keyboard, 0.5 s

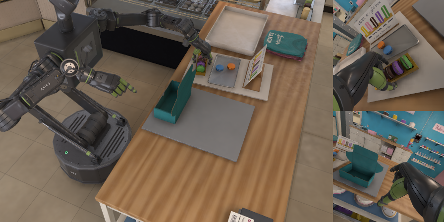R -167 885 896, 44 88 19, 86 -35 -36, 72, tips 15 -12 123, 15 106 124, 6 43 74, -10 40 66, -21 39 60. L 203 1081 1319, 0 100 0, -99 0 17, 44, tips 15 -6 124, 15 -87 125, 6 -43 74, -10 -40 66, -21 -39 59. Base. Camera 1114, 1 75 67, 100 -1 0

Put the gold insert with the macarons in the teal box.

R> x1 L> f1 x7 thumb 0 -5 0 index 0 6 0
